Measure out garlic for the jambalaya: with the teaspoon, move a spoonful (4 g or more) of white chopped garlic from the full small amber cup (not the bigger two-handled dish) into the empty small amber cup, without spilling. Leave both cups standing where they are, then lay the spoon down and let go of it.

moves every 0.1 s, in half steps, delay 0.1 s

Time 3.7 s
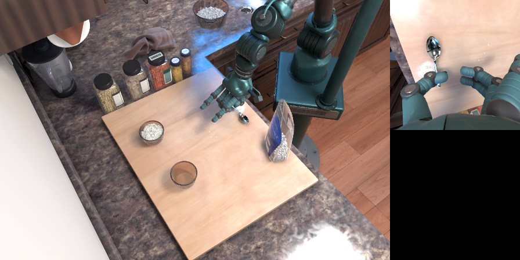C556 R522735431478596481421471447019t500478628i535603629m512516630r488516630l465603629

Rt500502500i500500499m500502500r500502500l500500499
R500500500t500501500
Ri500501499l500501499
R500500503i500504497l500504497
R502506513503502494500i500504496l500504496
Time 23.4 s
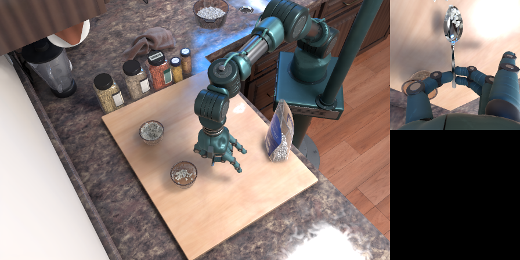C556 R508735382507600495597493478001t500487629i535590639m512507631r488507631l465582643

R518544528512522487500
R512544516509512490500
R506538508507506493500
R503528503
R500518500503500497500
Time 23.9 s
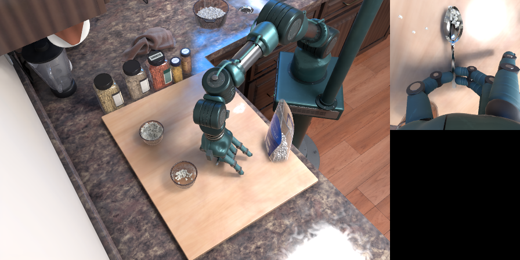C556 R512744387515599502592487464001t500487629i535590639m512507631r488507631l465582643

hold
hold
hold
R500500500
hold
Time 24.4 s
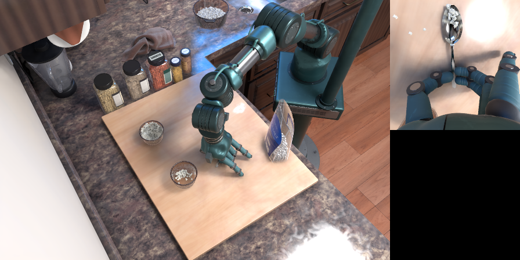C556 R512747387516599503592486464001t500487629i535590639m512506630r488507631l465582643

hold
Rt500504497m500499501
hold
R501498499
hold
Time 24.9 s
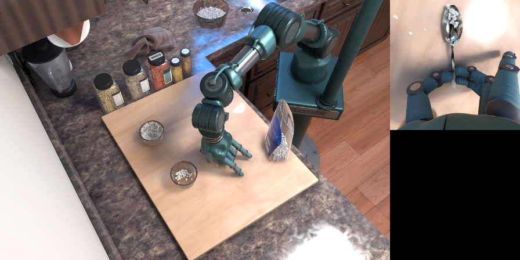C556 R512747387516599503592486464001t500487629i535590639m512506630r488507631l465582643

hold
hold
Rt500502499r500498499
R500498500t500500501i500501500m500499500r500499500
Rt500499500m500501500r500501500
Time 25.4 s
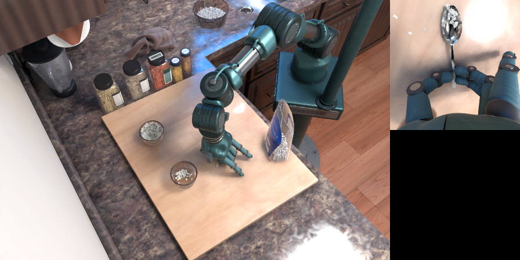C556 R512746387516599503592486464001t500487629i535590639m512506631r488507631l465582643

hold
R500498500t500498500i500501500m500502500r500502500
R500496500t500498500m500502500r500502500
R500488500t500495500m500506500r500506500l500501499
R499480501t500492500i500505496m500510500r500509500l500511494
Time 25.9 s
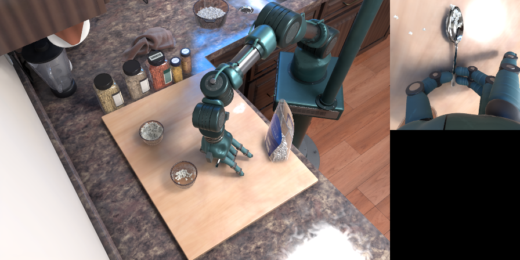C556 R512745387516599503592486464006t500485629i535590639m512509631r488510631l465582643

R500462503496500504500t500489500i500509493m500513500r500512500l500515491
R502446507490500507500t500488500i500507494m500513500r500512500l500515490
R506430511482500513500t500487500i500505496m500513500r500512500l500511492
R505426515478500518500t500487501i500504497m500512500r500512499l500507494
R506420520474500522500t500486506i500505496m500512504r500512504
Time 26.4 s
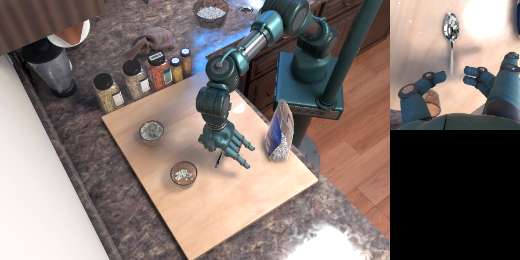C556 R512731388508599493593490465037t500471629i535594636m512527631r488527631l465601630

R506426520474500522500t500486511m500512509r500510507l500501499
R505440515477500519500t500486514i500504497m500508511r500511512
R505458510484500512500t500486512i500504497m500508511r500511512l500503498
R500480506492500506500t500489507i500504496m500505506r500507507l500504496
Rt500495503i500503497m500508505r500506504l500502498
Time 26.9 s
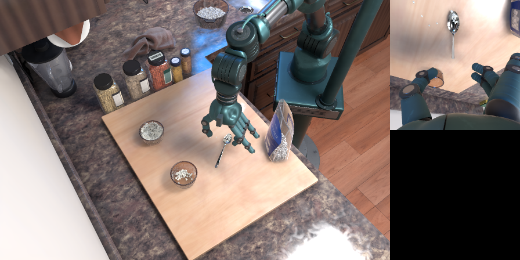C556 R513718392495597476594497466073t500452643i535600632m512542644r488544645l465601631

Ri500504497l500502498
hold
hold
Rt500501499i500501499
hold
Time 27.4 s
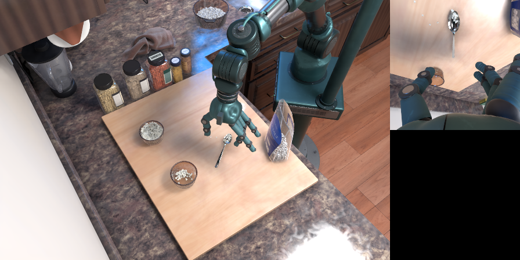C556 R513718392495597476594497466079t500450644i535603629m512548647r488547646l465603629

hold
hold
hold
hold
hold
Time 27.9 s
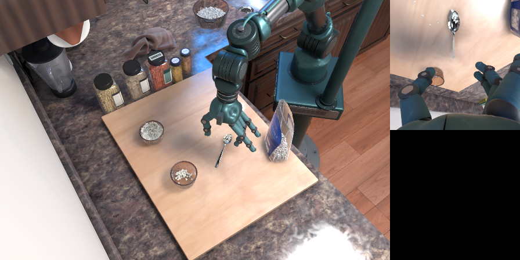C556 R513718392495597476594497466079t500450644i535602629m512548647r488547646l465603629

hold
hold
hold
hold
hold
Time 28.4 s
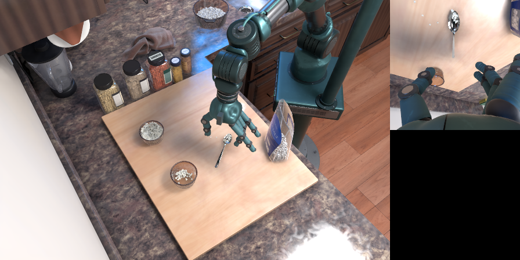C556 R513718392495597476594497466079t500450644i535602629m512548647r488547646l465603629

done
